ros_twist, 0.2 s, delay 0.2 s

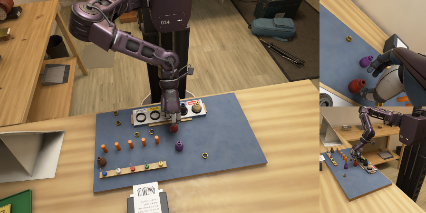R 520 -67 106, 2 0 -100, 100 -8 2, 30, tips 12 18 105, 20 60 106, 5 60 105, -8 33 54, -18 32 49. Base. Camera 914 -144 719, -59 4 -81, 15 99 -6

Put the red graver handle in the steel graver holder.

twist: {linear: {x: 0.000, y: 0.000, z: 0.000}, angular: {x: 0.00, y: 0.00, z: 0.00}}
gripper: {position: 0.030}
thumb: {thumb_x: 0.000, thumb_y: 0.000, thumb_z: 0.000}
index: {index_x: 0.000, index_y: 0.000, index_z: 0.000}
middle: {middle_x: 0.000, middle_y: 0.000, middle_z: 0.000}
ring: {ring_x: 0.000, ring_y: 0.000, ring_z: 0.000}
little: {little_x: 0.000, little_y: 0.000, little_z: 0.000}
cmd_vel: {linear: {x: 0.000, y: 0.000}, angular: {z: 0.00}}
